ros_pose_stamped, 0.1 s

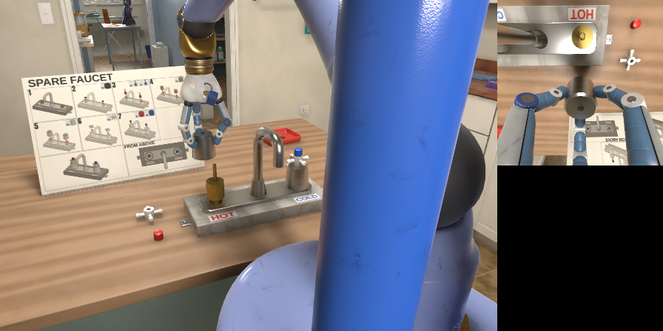R 607 61 996, 1 0 -100, 51 86 0, 45, tips 0 -29 146, 27 16 146, -28 16 146. Base. Camera -179 263 1290, 85 -34 -41, -37 -93 -1
pose: {position: {x: 0.6073, y: 0.0607, z: 0.9955}, orientation: {x: 0.262, y: 0.965, z: 0.000, w: 0.008}}
gripper: {position: 0.0450}
thumb: {thumb_x: 0.0000, thumb_y: -0.0289, thumb_z: 0.1465}
index: {index_x: 0.0266, index_y: 0.0155, index_z: 0.1463}
middle: {middle_x: -0.0276, middle_y: 0.0158, middle_z: 0.1462}
base: {forward: 0.0000, left: 0.0000, turn_left: 0.000}

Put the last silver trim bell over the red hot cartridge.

pose: {position: {x: 0.5655, y: 0.0613, z: 1.0242}, orientation: {x: 0.262, y: 0.965, z: -0.002, w: 0.003}}
gripper: {position: 0.0300}
thumb: {thumb_x: 0.0000, thumb_y: -0.0206, thumb_z: 0.1438}
index: {index_x: 0.0158, index_y: 0.0092, index_z: 0.1426}
middle: {middle_x: -0.0182, middle_y: 0.0105, middle_z: 0.1431}
